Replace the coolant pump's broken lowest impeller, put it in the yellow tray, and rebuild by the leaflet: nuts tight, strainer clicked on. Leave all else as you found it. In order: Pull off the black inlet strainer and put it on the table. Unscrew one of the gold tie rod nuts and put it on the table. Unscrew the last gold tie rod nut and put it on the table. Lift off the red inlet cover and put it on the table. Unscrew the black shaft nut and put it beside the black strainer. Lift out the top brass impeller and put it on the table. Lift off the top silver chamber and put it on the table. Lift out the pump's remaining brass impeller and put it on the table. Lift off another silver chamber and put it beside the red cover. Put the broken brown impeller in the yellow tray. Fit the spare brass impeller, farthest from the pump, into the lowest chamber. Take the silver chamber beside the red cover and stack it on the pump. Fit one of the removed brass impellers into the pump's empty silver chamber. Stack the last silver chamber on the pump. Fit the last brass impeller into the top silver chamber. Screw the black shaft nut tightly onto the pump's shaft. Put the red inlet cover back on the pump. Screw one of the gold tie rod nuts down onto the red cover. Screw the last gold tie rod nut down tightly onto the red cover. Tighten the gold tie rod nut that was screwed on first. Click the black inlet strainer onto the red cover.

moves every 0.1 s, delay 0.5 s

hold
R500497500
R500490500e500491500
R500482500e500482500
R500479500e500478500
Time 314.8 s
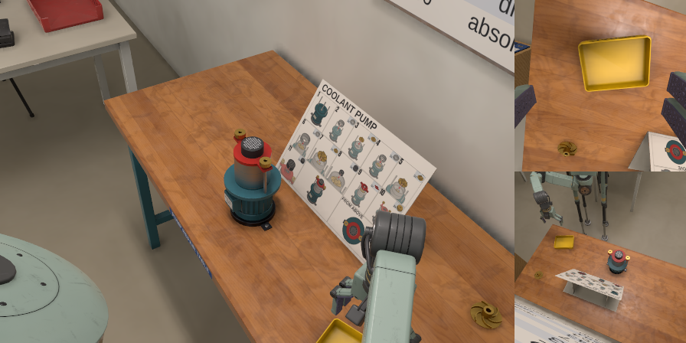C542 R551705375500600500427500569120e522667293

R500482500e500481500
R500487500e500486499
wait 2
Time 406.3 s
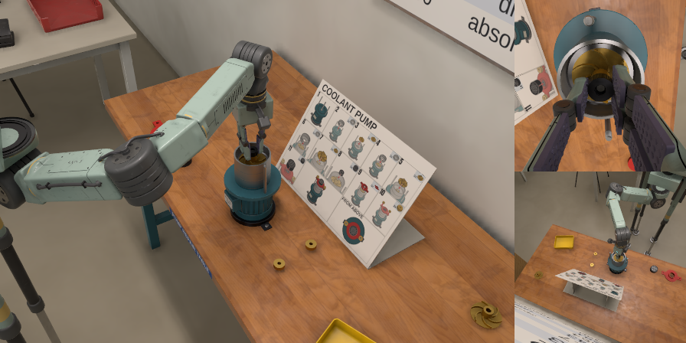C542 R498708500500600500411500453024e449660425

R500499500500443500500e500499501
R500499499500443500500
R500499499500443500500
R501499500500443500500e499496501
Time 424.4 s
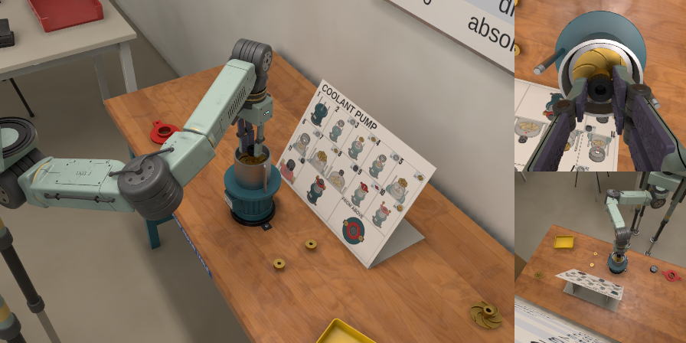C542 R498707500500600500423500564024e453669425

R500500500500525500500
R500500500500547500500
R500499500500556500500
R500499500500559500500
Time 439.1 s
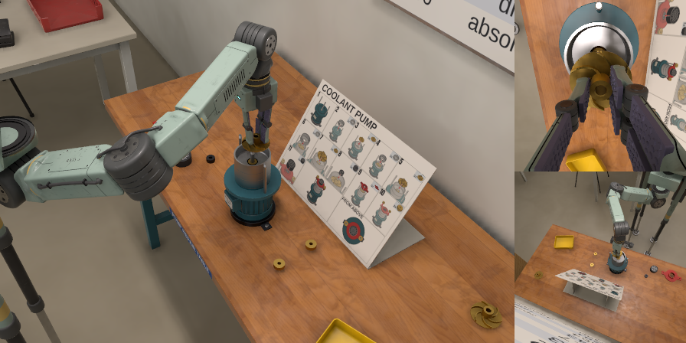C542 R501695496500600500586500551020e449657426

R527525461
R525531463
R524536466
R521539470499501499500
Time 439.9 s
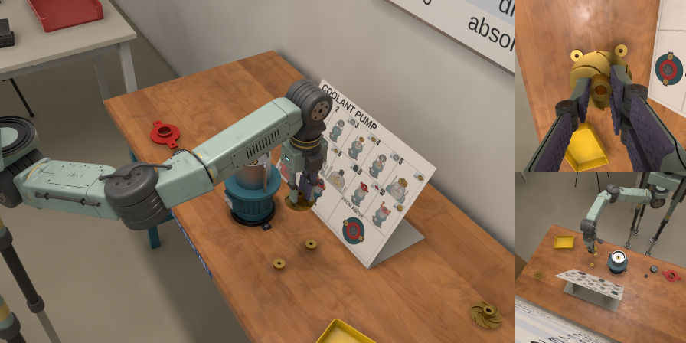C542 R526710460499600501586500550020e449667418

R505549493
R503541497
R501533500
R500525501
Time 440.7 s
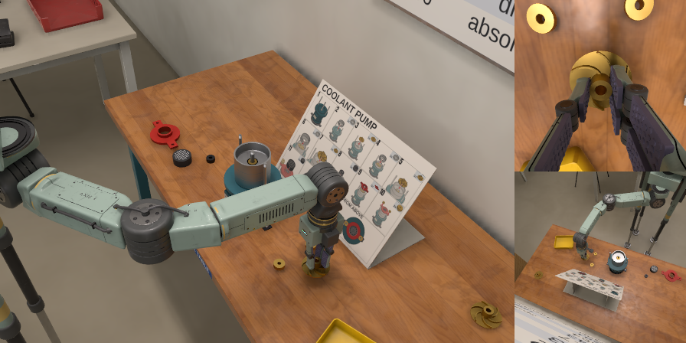C542 R536749446500600500587500549020e451687415

R500501500500500500512
hold
hold
hold
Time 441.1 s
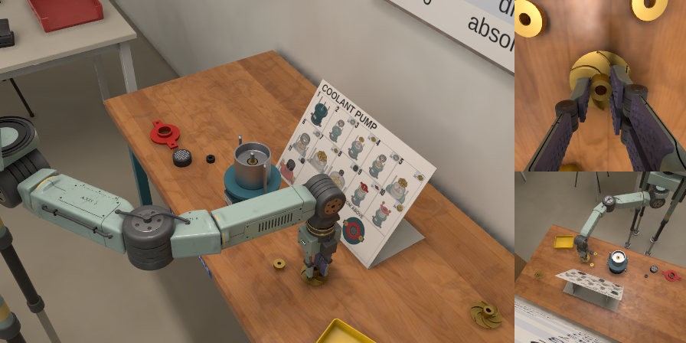C542 R536756446500600500587500549020e451691414

R500494501
R500480501
R498466504500500500540
R493456509500500500540
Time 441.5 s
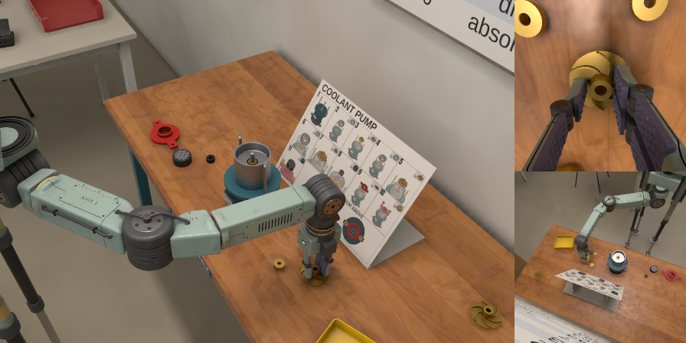C542 R536756446500600500587500549032e451691414

R489452516500500501540
R485454522500500501540
R483458526500500500540
R481460528500499500540
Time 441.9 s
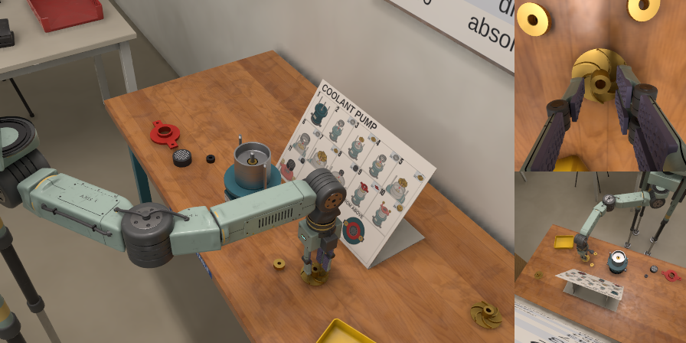C542 R536750446500600500587500549032e451689414

R480462529500499501539
R478462532
R477466533
R476467535
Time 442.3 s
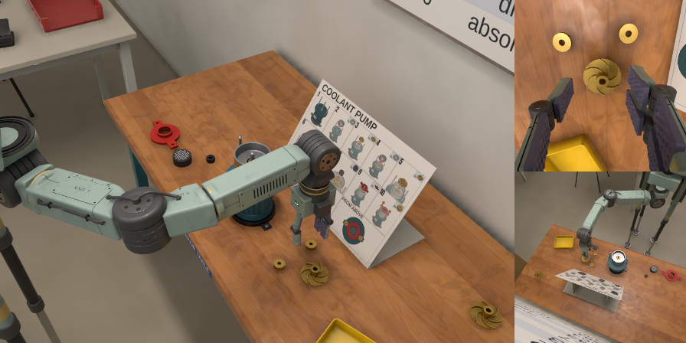C542 R530730454500600500587500549060e450679414

R477470535
R475472536
R474475538
R473480540
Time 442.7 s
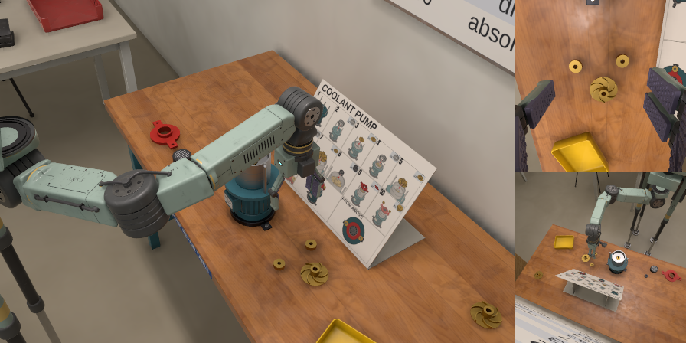C542 R521713468500600499586500550095e448669416

R474491538
R477504534
R484516523501499500500
R493525509
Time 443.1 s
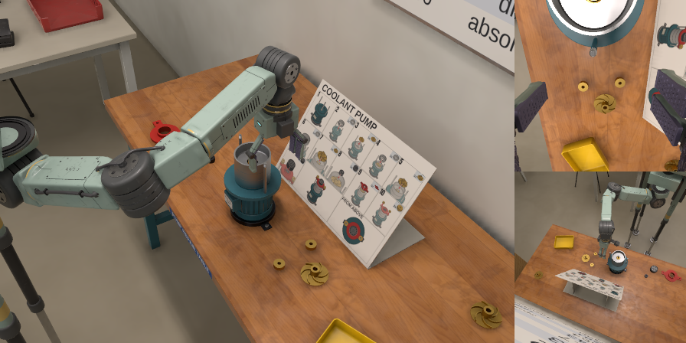C542 R510700484500600499586500550103e448662420

R499530501
R501529499
R500525500
R500520500
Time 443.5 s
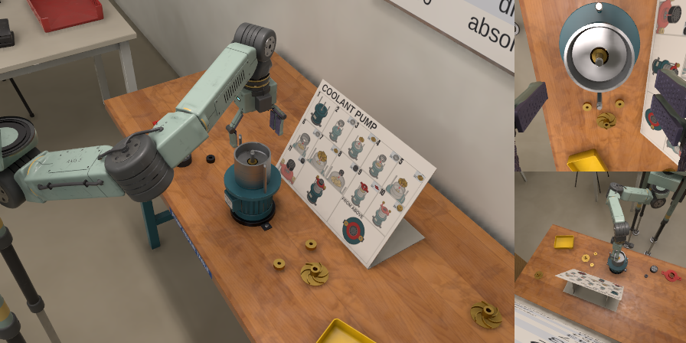C542 R499698499500600499586500551103e449658426

R500513500
hold
R500501500
R500500500500500500478
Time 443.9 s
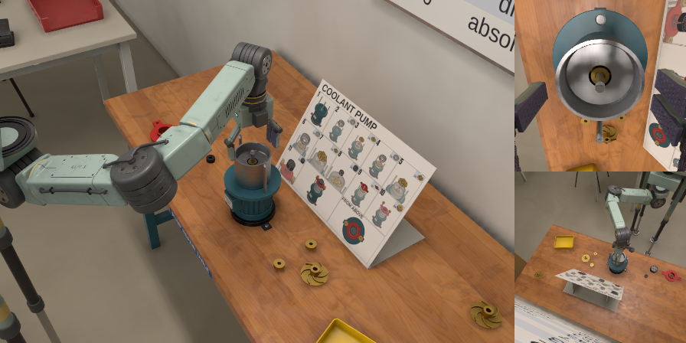C542 R498710500500600500586500551103e451663424

hold
hold
hold
hold
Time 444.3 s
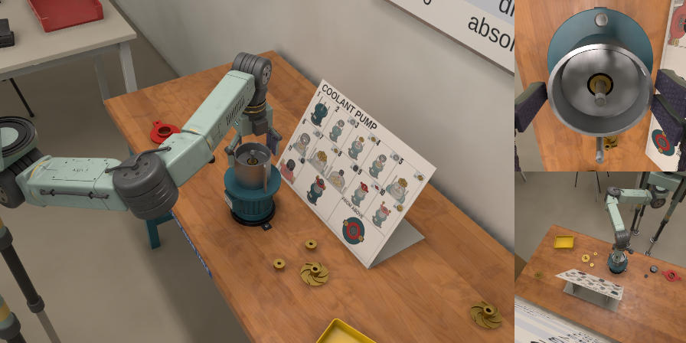C542 R498715500500600500586500551103e451666423

hold
hold
hold
hold
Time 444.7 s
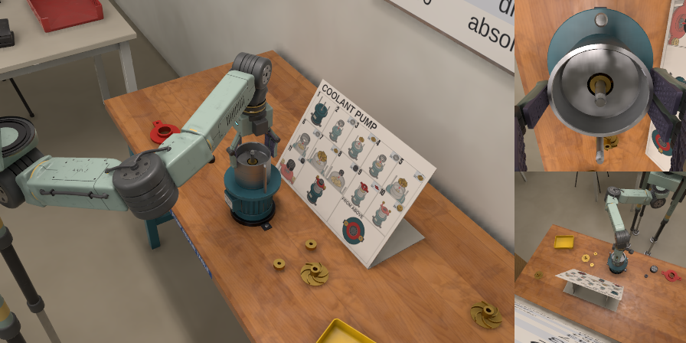C542 R498715500500600500586500551091e451666423

hold
R500487500
R500474500
R500464500
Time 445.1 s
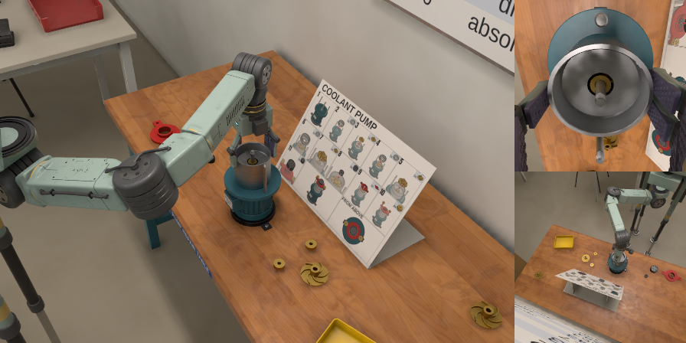C542 R498715500500600500586500551091e451666423

R498462502
R489467508
R477475514
R467485521
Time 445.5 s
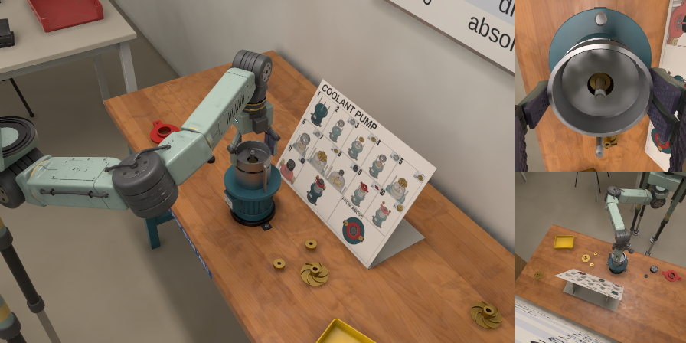C542 R498712500500600500586500551091e451665424

R460496525500501500500
R460508525500501501500
R462518524
R465528522
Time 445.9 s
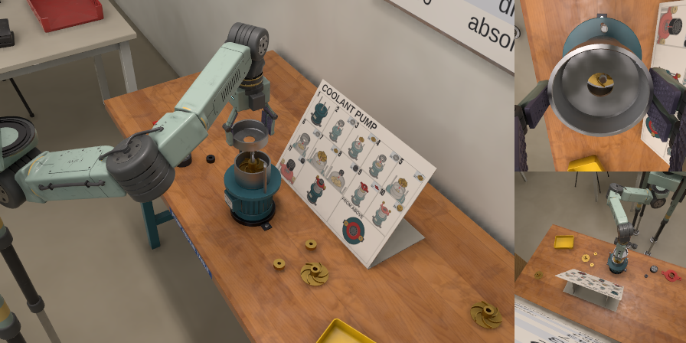C542 R495697502500600500586500551091e450658427

R471534519
R475540516e512524505
R480542513e513529505
R484545510e511526505
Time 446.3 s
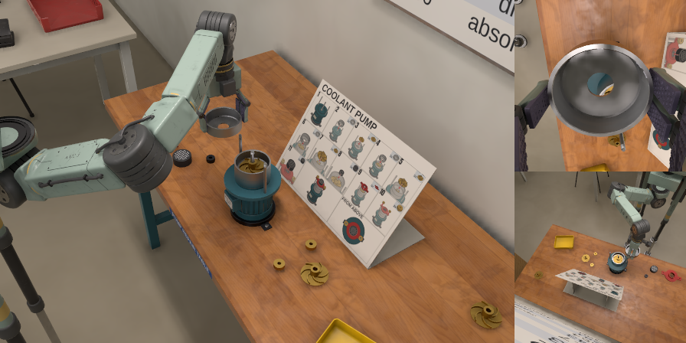C542 R478697513500600500587500550091e449654429

R487545508500501500500e508519504
R490547506
R492548504
R495545503
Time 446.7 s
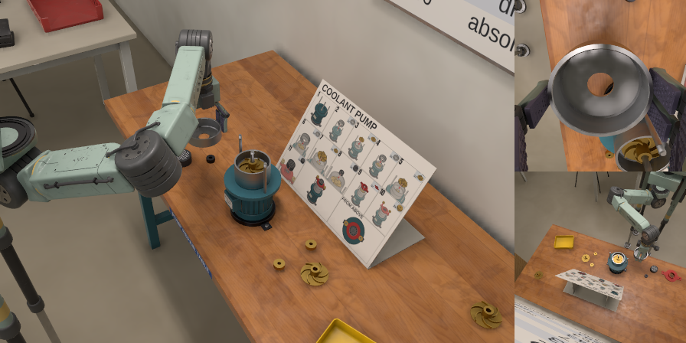C542 R465714521500600500587500550091e452660431

R497541501
R499534500
R499529500
R500521500
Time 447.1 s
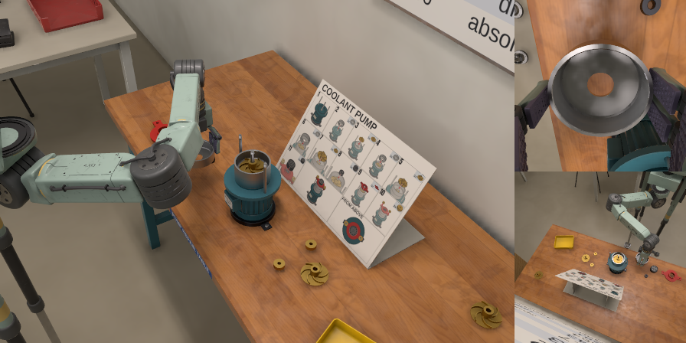C542 R460735524500600499587500549091e456670434

R500514500
R500507500
hold
R500500500
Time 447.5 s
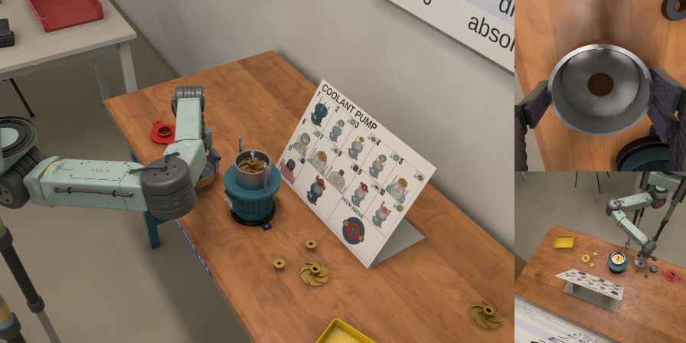C542 R459753525500600500587500549091e459679435

hold
R500499500
hold
hold
hold
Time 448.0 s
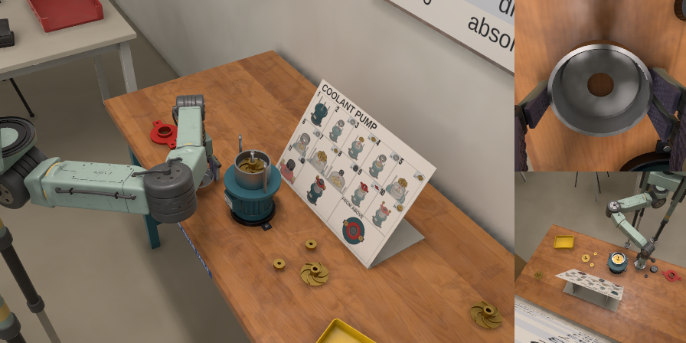C542 R459758525500600500587500549091e459682436

R500500500500500500512
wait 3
R500499500
R500489500
R500476500
R501463499
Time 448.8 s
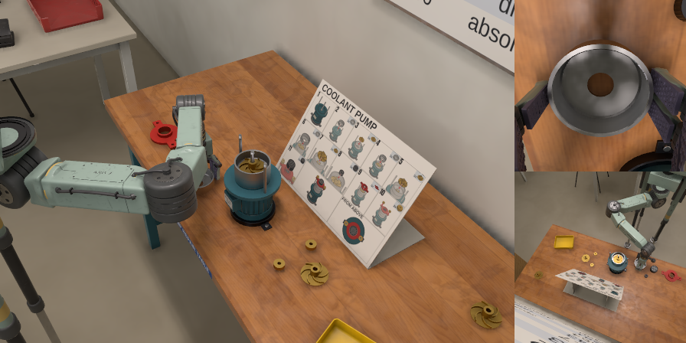C542 R459758525500600500587500549097e459682436

R501453499500500500460
R503449498500500500460
R506447497500500500460
R509449495500500501460
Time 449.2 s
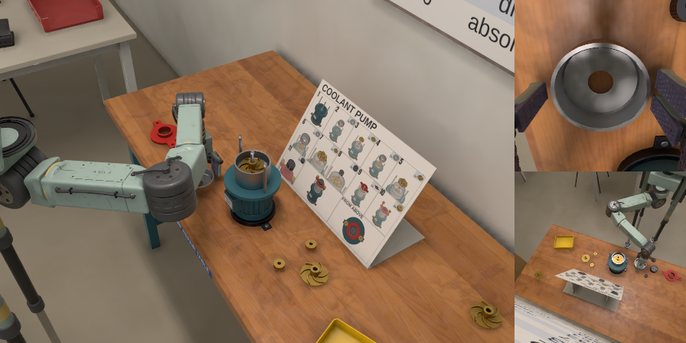C542 R459755525500600500587500549103e459681435

R512449493500499501460
R517451489499500500460
R521454487499500500462
R527459483
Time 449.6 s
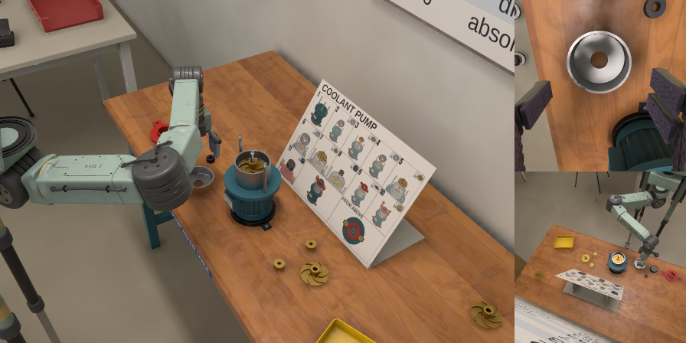C542 R460734524500600500587499549092e457671434

R532465479
R537475476
R542483475
R542495474500499500500
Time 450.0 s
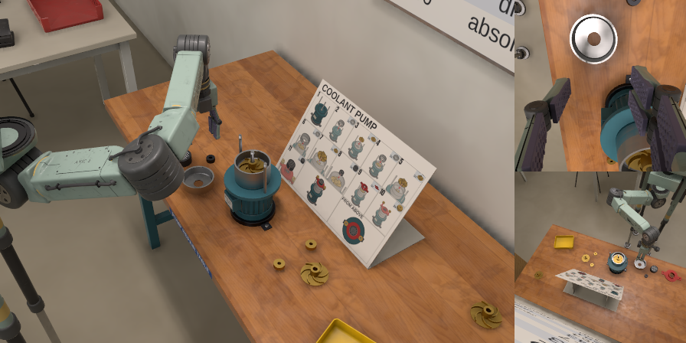C542 R466712520500600500587500550056e453662431

R540504474
R532512479
R522517487499500499500
R512522494
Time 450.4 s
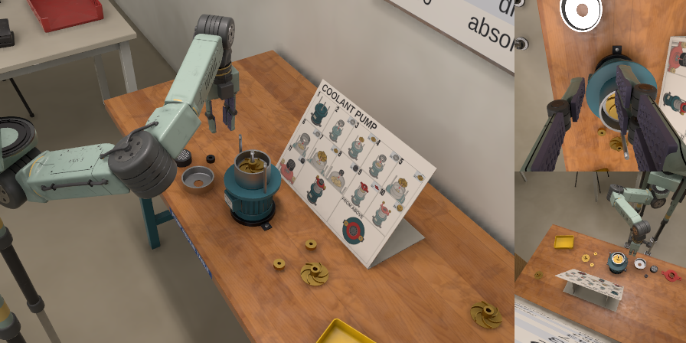C542 R481698511500600500587500550032e450658429

R503525498
R500528499
R500528500
R500525500
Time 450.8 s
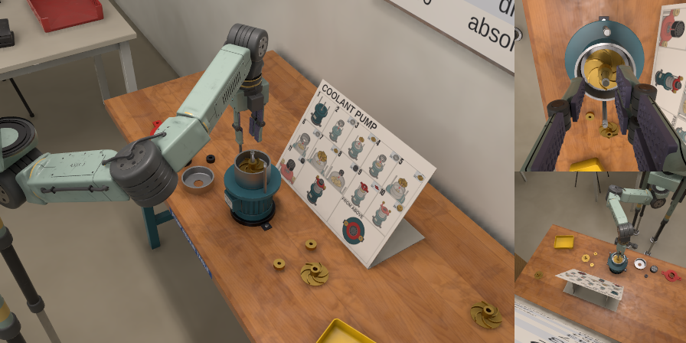C542 R496700501499600500586501551032e451661426

R500519500
R500510500
R500504500
hold
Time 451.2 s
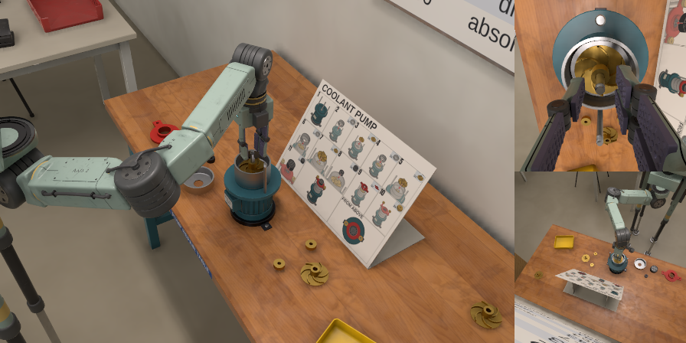C542 R498711500500600500586500551032e452666425

R500500500500500500481
hold
hold
hold
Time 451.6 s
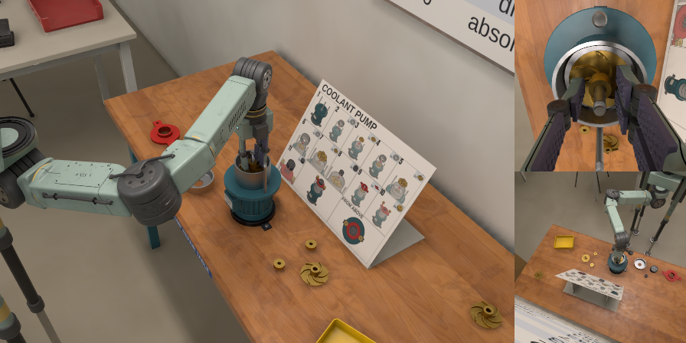C542 R498718500500600500586500551032e452670423

hold
hold
hold
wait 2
R500499500500500500492
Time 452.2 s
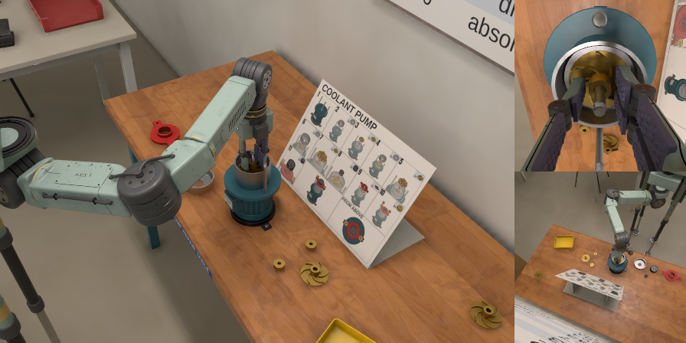C542 R498718500500600500586500551028e453670423

hold
hold
hold
hold
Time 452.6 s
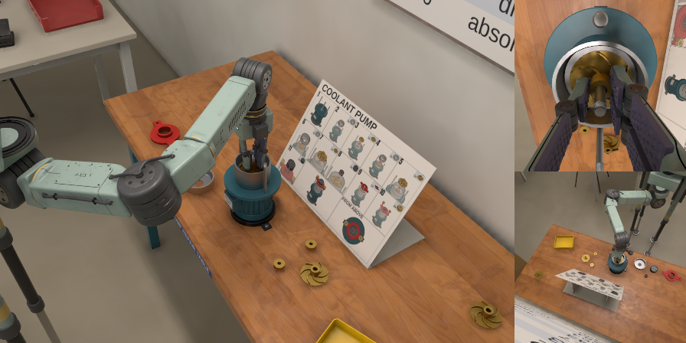C542 R498718500500600500586500551021e452670423

R500486501
R500471500
R500459500
R501453499
R502458493
R504470484
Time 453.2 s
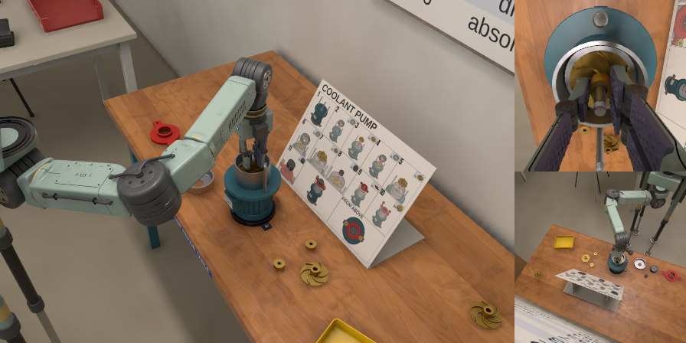C542 R498718500500600500586500551020e452670423

R508483469
R511495455
R512505449
R512512449
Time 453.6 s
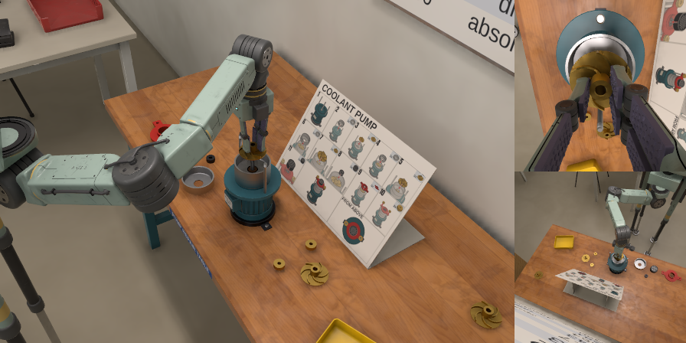C542 R498702500500600500586500551020e451662426

R512518452500501500500
R512521455
R511525454
R511528455e486509478
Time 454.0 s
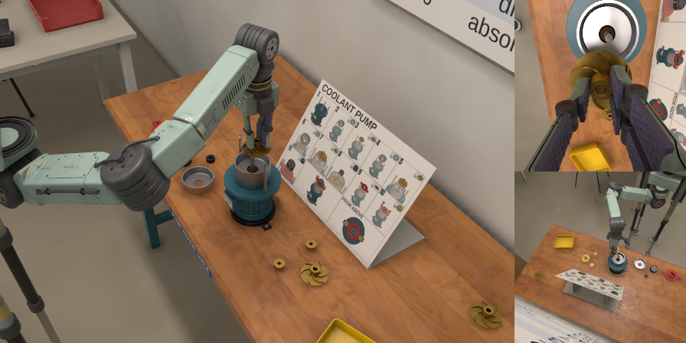C542 R501693487500600500586500551020e447660420

R510531458e485504481
R509533461e488509483
R509536465
R508539468
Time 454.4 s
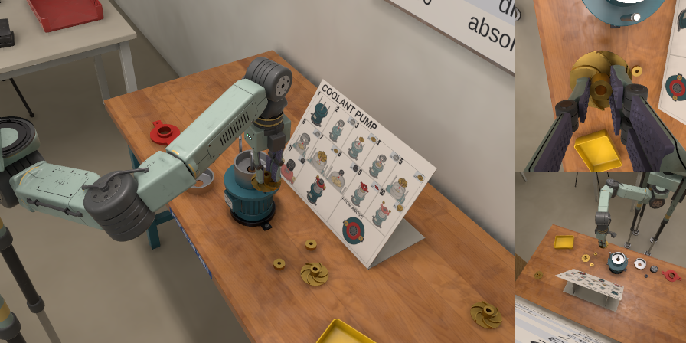C542 R507701466500600500587500550020e442665408

R507543471
R506546475
R504547483
R503546489
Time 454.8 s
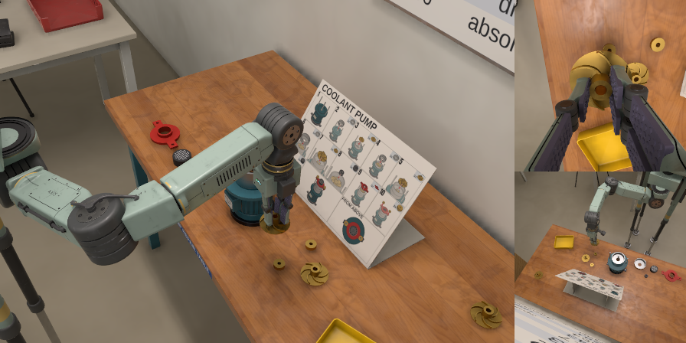C542 R511714447499600500587500550020e436670399

R501539495
R500531498500501499500
R500524500
R500517501
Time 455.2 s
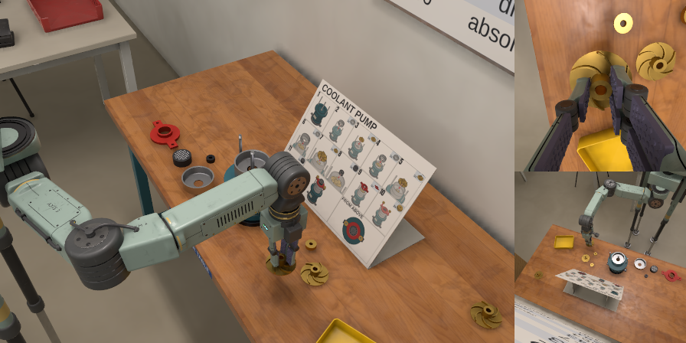C542 R515733434499600500587500550020e434680394

R500508500
hold
hold
R500501500500500500512
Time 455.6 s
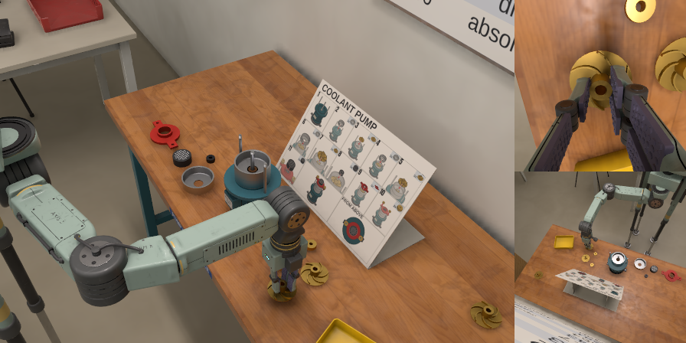C542 R516751431500600500587500550020e434688392

hold
R500501500
hold
hold
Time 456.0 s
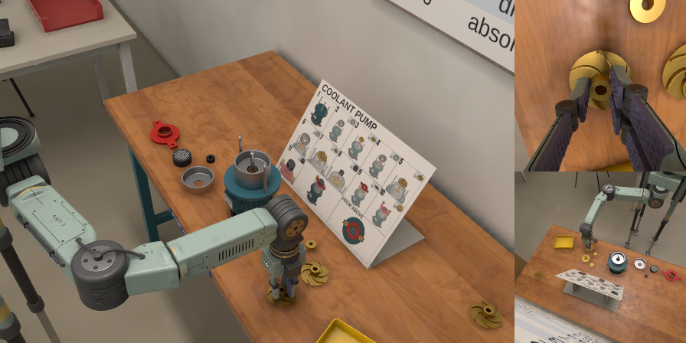C542 R516756431500600500587500549020e434691392

hold
R500493500
R500480500
R499465505500500500540
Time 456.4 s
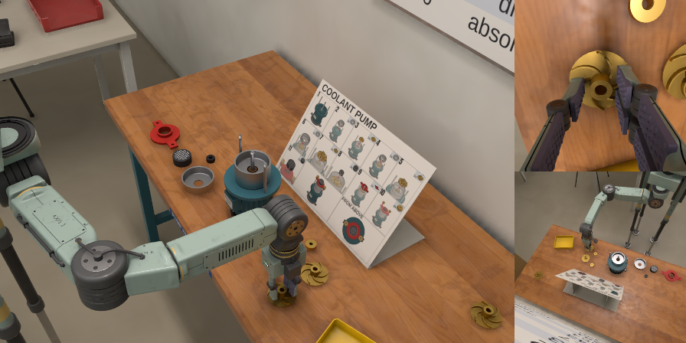C542 R516756431500600500587500549032e434691392

R496455513500500500540
R495452522500499501540
R493454528500499501540
R492458532500500500540
R491459536500500500540
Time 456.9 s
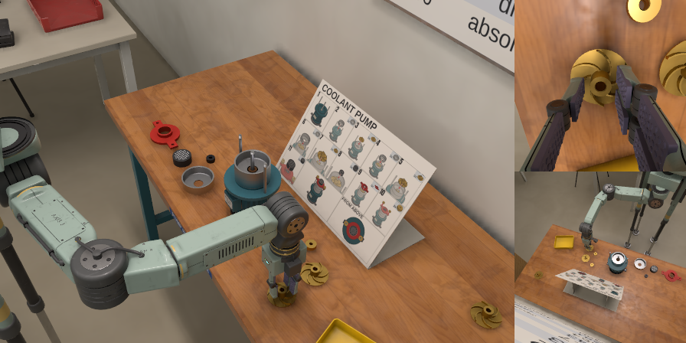C542 R516752431500600500587500549033e434689392

R491463538500500501540
R491464540
R490466541
R489468542
